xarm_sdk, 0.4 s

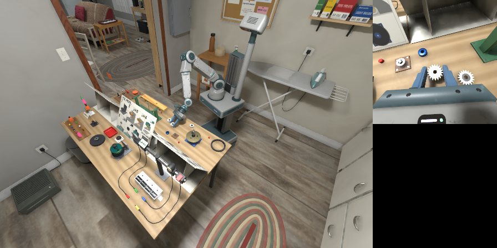R 608 80 858, 74 5 -67, 6 -100 -1, 38. Base. Camera 1013 924 1811, -38 -58 -72, -84 55 -1
arm.set_servo_cartesian([608.4, 80.1, 857.7, -179.6, -48.3, 3.3])
arm.set_gripper_position(292)
base.move(0.0, 0.0, 0.0)

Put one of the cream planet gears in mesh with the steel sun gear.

arm.set_servo_cartesian([578.2, 144.6, 910.8, -179.4, -48.2, 6.9])
arm.set_gripper_position(215)
